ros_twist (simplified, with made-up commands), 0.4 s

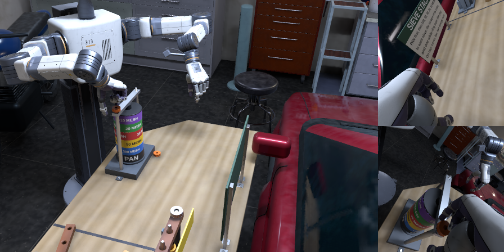R 583 -231 297, 1 0 -100, -36 93 0, 32, tips 15 14 125, 15 78 126, 7 43 74, -10 40 66, -21 39 60. L 582 160 208, 0 0 -100, -95 32 0, 23, tips 15 -21 124, 15 -73 125, 7 -43 74, -10 -40 66, -21 -39 60. Base. Camera 1562 -799 917, -61 59 -53, 68 73 3

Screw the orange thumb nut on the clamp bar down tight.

right_twist: {linear: {x: 0.012, y: 0.018, z: 0.001}, angular: {x: 0.00, y: 0.00, z: 0.00}}
right_gripper: {position: 0.032}
right_thumb: {thumb_x: 0.000, thumb_y: 0.000, thumb_z: 0.000}
right_index: {index_x: 0.000, index_y: 0.000, index_z: 0.000}
right_middle: {middle_x: 0.000, middle_y: 0.000, middle_z: 0.000}
right_ring: {ring_x: 0.000, ring_y: 0.000, ring_z: 0.000}
right_little: {little_x: 0.000, little_y: 0.000, little_z: 0.000}
left_twist: {linear: {x: 0.000, y: 0.000, z: 0.000}, angular: {x: 0.00, y: 0.00, z: 0.00}}
left_gripper: {position: 0.022}
left_thumb: {thumb_x: 0.000, thumb_y: 0.000, thumb_z: 0.000}
left_index: {index_x: 0.000, index_y: 0.000, index_z: 0.000}
left_middle: {middle_x: 0.000, middle_y: 0.000, middle_z: 0.000}
left_ring: {ring_x: 0.000, ring_y: 0.000, ring_z: 0.000}
left_little: {little_x: 0.000, little_y: 0.000, little_z: 0.000}
cmd_vel: {linear: {x: 0.000, y: 0.000}, angular: {z: 0.000}}
